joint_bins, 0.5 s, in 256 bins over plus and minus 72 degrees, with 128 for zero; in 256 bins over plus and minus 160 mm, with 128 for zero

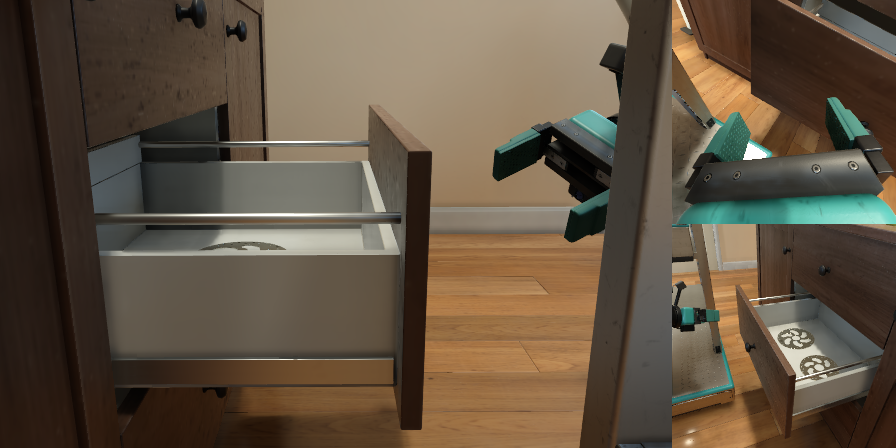R joints -27 91 135 -80 -17 21, 306 222 144, -35 88 -33, 78 47 41, 94. Torso joints 384. Camera -255 419 259, 97 0 -26, 0 -100 0

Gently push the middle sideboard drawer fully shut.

128 126 131 128 128 128 255 94
